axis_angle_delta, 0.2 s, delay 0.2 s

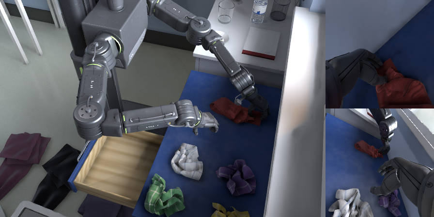R 496 -291 251, 0 1 -100, 64 77 0, 45, tips 13 11 104, 18 68 105, 4 68 105, -10 68 102, -23 69 92. L 683 -62 125, 0 0 -100, -100 0 0, 33, tips 13 -17 104, 18 -62 105, 4 -62 105, -11 -63 102, -23 -65 91. Base. Camera 606 -992 1217, -23 60 -77, 95 32 -3

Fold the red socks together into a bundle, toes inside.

right position: 0.0 0.0 0.0; gripper: 4.5; thumb: 0.0 0.0 0.0; ring: -0.1 -0.1 -0.1; little: 0.0 0.0 0.0
left position: -0.1 0.0 -0.3; rotation: 0.01 -1.00 -0.08 0.1; gripper: 2.5; thumb: 0.0 -0.4 0.0; index: 0.0 0.5 0.0; middle: 0.0 0.5 0.0; ring: 0.0 0.5 0.0; little: 0.0 0.6 0.0
base: 0.0 0.0 0.0
